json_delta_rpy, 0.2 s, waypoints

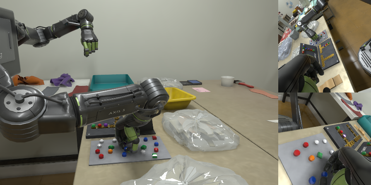R 480 -204 761, 0 0 -100, -45 89 0, 5, tips 17 31 106, 18 59 108, 6 43 74, -10 40 65, -21 39 59. L 342 338 998, 0 0 -100, -17 99 0, 17, tips 17 -25 106, 17 -70 108, 6 -44 74, -10 -40 66, -21 -39 59. Base. Camera 420 -847 1098, 15 96 -23, 99 -15 0

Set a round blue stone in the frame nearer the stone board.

{"right": {"position": {"x": 0.0, "y": -0.1, "z": -0.1}, "grip": 0.02, "thumb": {"thumb_x": 0.0, "thumb_y": 2.0, "thumb_z": -1.0}, "index": {"index_x": 0.0, "index_y": -3.0, "index_z": -1.0}, "middle": {"middle_x": 0.0, "middle_y": 0.0, "middle_z": -3.0}, "ring": {"ring_x": 0.0, "ring_y": 0.0, "ring_z": -3.0}, "little": {"little_x": 0.0, "little_y": 0.0, "little_z": -1.8}}, "left": {"position": {"x": 0.2, "y": -0.1, "z": -0.1}, "index": {"index_x": 0.0, "index_y": -0.2, "index_z": 0.0}, "middle": {"middle_x": 0.0, "middle_y": 0.2, "middle_z": -0.1}, "ring": {"ring_x": 0.0, "ring_y": -0.1, "ring_z": 0.2}, "little": {"little_x": 0.1, "little_y": -0.5, "little_z": -0.7}}, "base": {"forward": -0.2, "left": -0.2, "turn_left": 0.0}}
